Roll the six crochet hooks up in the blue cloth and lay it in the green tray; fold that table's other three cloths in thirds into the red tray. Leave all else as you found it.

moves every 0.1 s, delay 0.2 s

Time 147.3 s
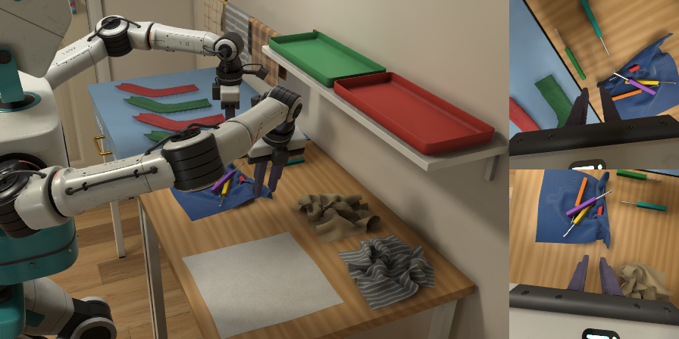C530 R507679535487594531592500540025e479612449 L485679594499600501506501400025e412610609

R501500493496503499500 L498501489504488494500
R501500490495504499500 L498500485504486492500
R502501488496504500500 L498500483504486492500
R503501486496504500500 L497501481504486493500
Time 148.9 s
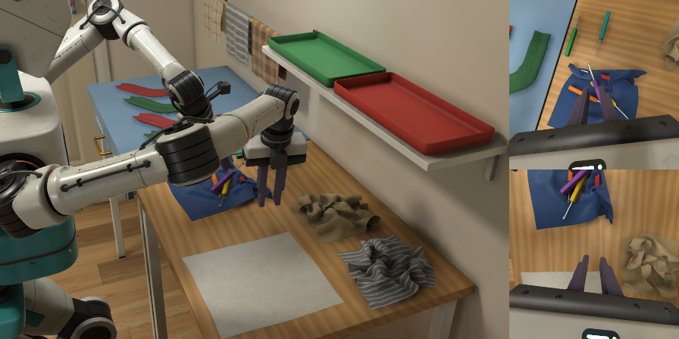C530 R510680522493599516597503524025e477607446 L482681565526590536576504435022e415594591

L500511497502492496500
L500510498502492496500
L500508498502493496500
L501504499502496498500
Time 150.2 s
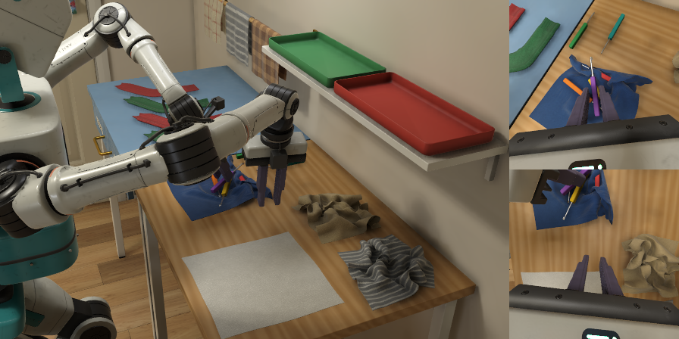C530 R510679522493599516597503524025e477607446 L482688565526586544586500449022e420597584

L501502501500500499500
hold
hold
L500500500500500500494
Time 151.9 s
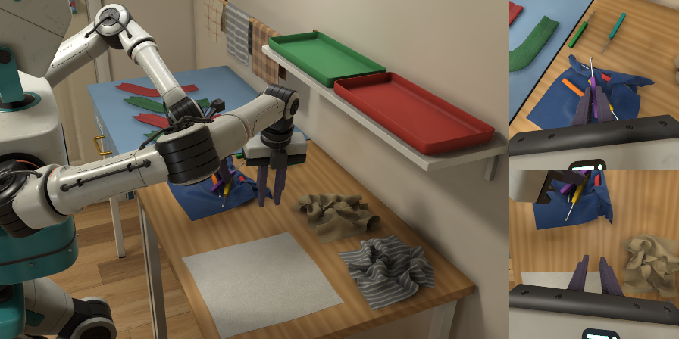C530 R510679522493599516597503524025e477607446 L483689565526586544586499450011e420597585

L501491502
L501488503
L501487503
L502487503
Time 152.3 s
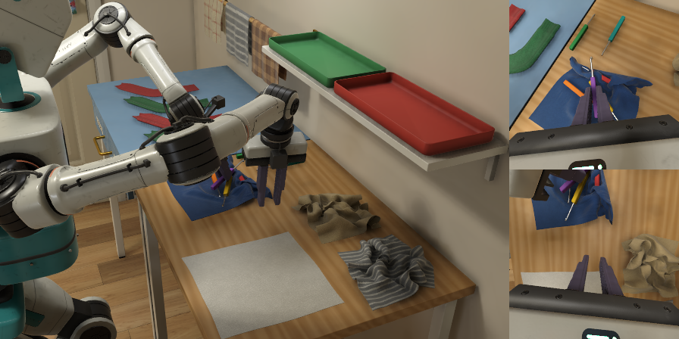C530 R510679522493599516597503524025e477607446 L483686566527586544586499449011e419596585

L503489504500501500500
L506495508500505501500
L510500513500509501500
L514502517499511501500
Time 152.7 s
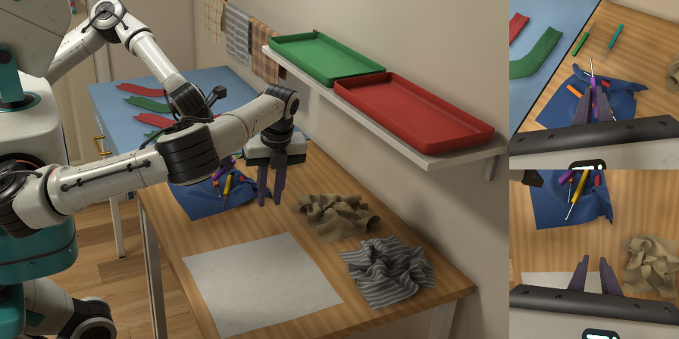C530 R510679522493599516597503524025e477607446 L484681568527586543585500447011e417594588

L516502519499512501500
L519502521499512501500
L520502521499512501500
L521502522499512500500
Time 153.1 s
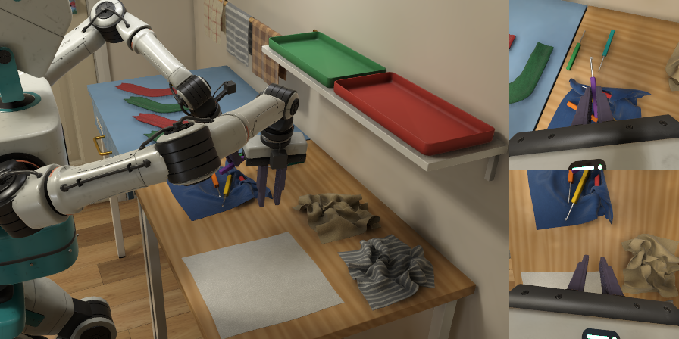C530 R510679522494599516597503524025e477607446 L491682577533587537574501433011e414597596

L522502523499511500500e497508513
L522503523499511501500
L521503522500512501500
L520504522500512500500
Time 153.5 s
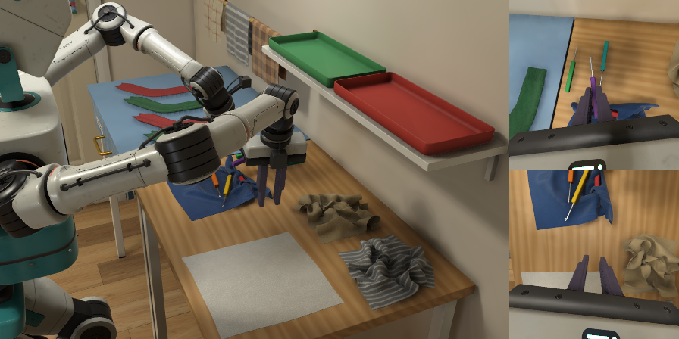C530 R510679522494599516597502524025e477607446 L501683587537588529561501421011e413602602

L519503520499512500500
L517503517499511500500
L515504514499510501500
L511506510500507501500
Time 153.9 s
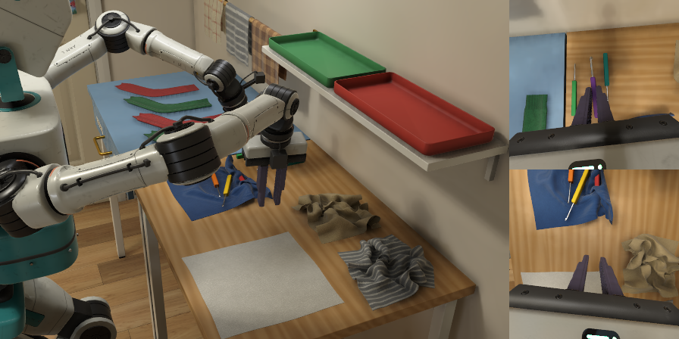C530 R510679522494599516597503524025e477607446 L509685596541589521546500411011e413608606

L508508506500503501500
L506510503500500501497
L505511503499499501497
L504511503499500501497
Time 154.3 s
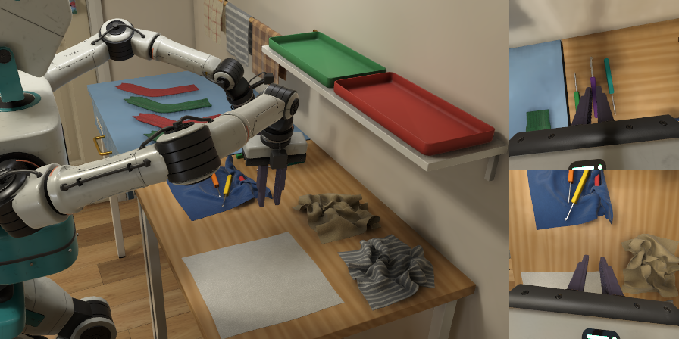C530 R510679522494599516597503524025e477607446 L513689599540590518540500408011e415613606

L504508502500500501511
L502504501
L501501500500500500500
hold
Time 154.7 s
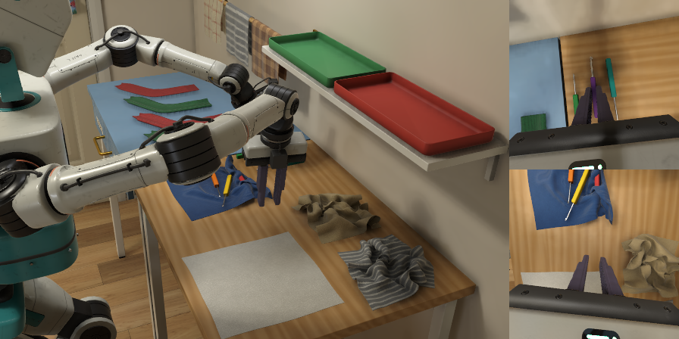C530 R510679522493599516597503524025e477607446 L514692600538591517540500408011e417616605

L500500500
hold
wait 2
L499499500
L494493499
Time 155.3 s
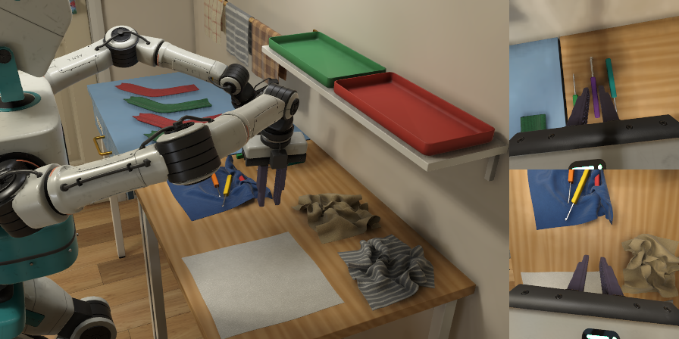C530 R510679522493599516597503524025e477607446 L515692600538591517540500408022e417616605

L489486498
L485483497
L482483497500501501500
L478487502499503504500
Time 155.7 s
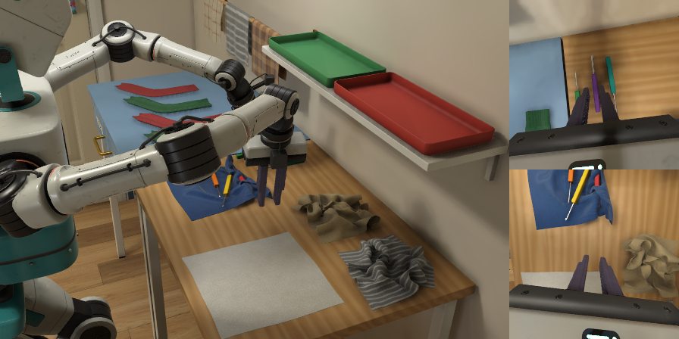C530 R510679522493599516597503524025e477607446 L510687599539591517540500408022e413611608

L475491507499506508500
L471493512499508509500
L469493515499509509500
L469494517499508509500
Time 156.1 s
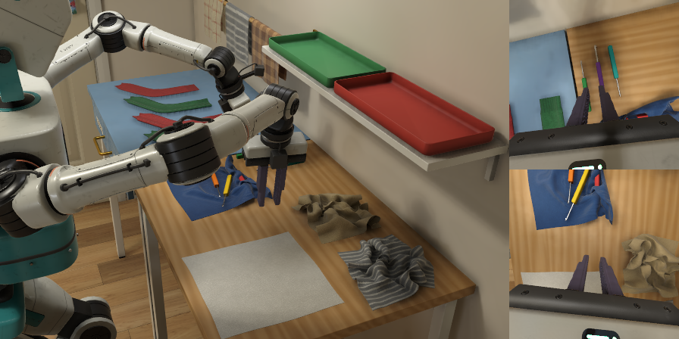C530 R510680522493599516597503524025e477607446 L499682602532594513532503405022e406608613

L470495517499508510500
L475496514499508510500
L481497511499507509500
L489499506499504505500
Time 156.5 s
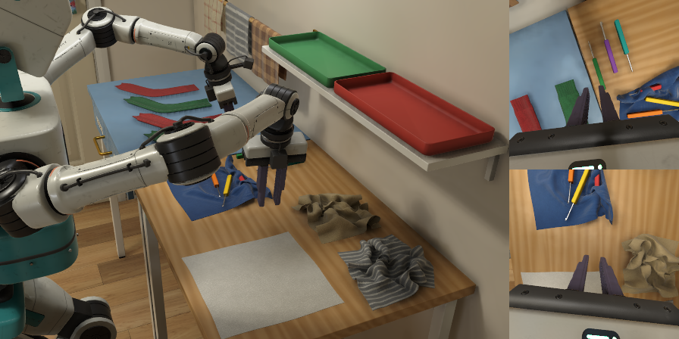C530 R510679522493599516597503524025e477607446 L486680608520598508519504402022e400607619

L496500502
L499500500500500501500
hold
hold
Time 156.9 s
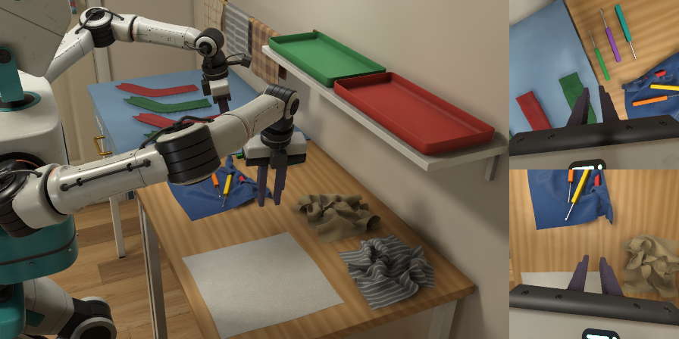C530 R510679522493599516597503524025e477607446 L483679610516599507516504401022e399608619

R499500500500500500497 L500501497499507499500e497498501
L499501494499513498500
R500500500 L498500493498515497500
L497500490498515497500
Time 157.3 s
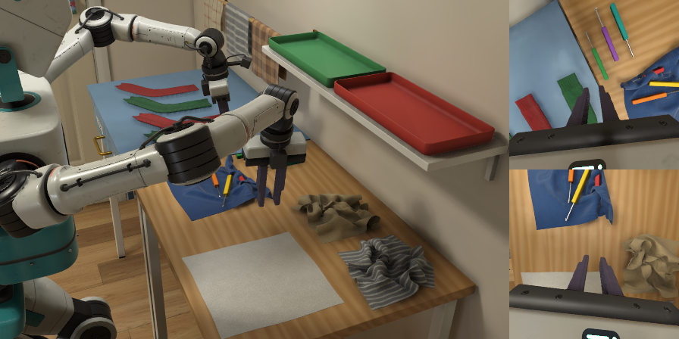C530 R510680522493599516597503524025e477607446 L483680609517598504506503400022e398607620

L497501489498515498500
R500500500500500500497 L497501488498515498500
L496501487497515498500
R499500501 L496501486497515498500
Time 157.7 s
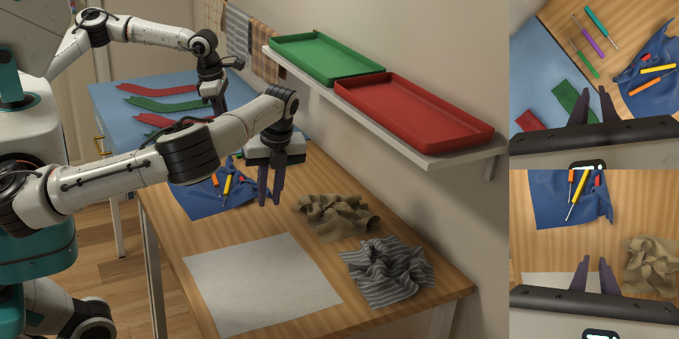C530 R510680522493599516597503524019e477607446 L482680604521598497482501402022e394609623

R496501505502502500500 L496501485498515498500
R492501510504505500500 L495501485498515498500
R489501514505506500500 L495501484498515498500
R486501518505506500500 L495502484497515498500
